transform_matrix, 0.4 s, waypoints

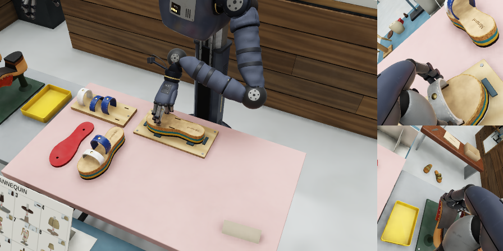R 469 -391 1204, 0 0 -100, 100 0 0, 96, tips 15 -12 123, 21 106 124, 4 106 125, -13 107 122, -28 104 102. L 405 122 910, 1 0 -100, -97 -23 -1, 72, tips 15 -5 125, 24 -92 126, 7 -93 125, -10 -40 59, -19 -34 60. Base. Camera 1164 813 1919, -55 -41 -73, -60 80 1
right matrix: 0.001 1.000 0.000 0.469 1.000 -0.001 0.000 -0.391 0.000 0.000 -1.000 1.204; gripper: 0.096; thumb: 0.015 -0.012 0.123; index: 0.021 0.106 0.124; middle: 0.004 0.106 0.125; ring: -0.013 0.107 0.122; little: -0.028 0.104 0.102
left matrix: 0.227 -0.974 0.008 0.405 -0.974 -0.227 0.003 0.122 -0.001 -0.009 -1.000 0.910; gripper: 0.072; thumb: 0.015 -0.005 0.125; index: 0.024 -0.092 0.126; middle: 0.007 -0.093 0.125; ring: -0.010 -0.040 0.059; little: -0.019 -0.034 0.060
base: 0.000 0.000 0.000

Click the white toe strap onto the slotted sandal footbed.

left matrix: 0.227 -0.974 0.005 0.405 -0.974 -0.227 0.000 0.122 0.001 -0.005 -1.000 0.900; gripper: 0.057; thumb: 0.019 -0.058 0.110; index: 0.022 -0.065 0.124; middle: 0.006 -0.065 0.120; little: -0.018 -0.034 0.060
